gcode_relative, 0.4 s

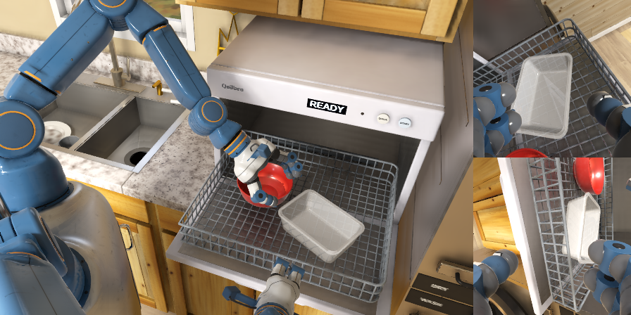R 419 -260 147, 47 67 -57, 56 27 79, 60, tips 0 -42 116, 15 40 117, -15 41 117. L 527 -68 213, 54 -60 -60, -84 -44 -31, 60, tips 0 42 116, 15 -40 117, -15 -40 117. Camera 179 -609 822, 31 70 -64, 91 -41 0

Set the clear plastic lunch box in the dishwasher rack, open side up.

T1 G91 G1 X0.0 Y0.0 Z0.0 A0.0 B0.0 C0.0 S60.0
T2 G91 G1 X-7.2 Y8.3 Z13.4 A0.0 B0.0 C0.0 S61.1
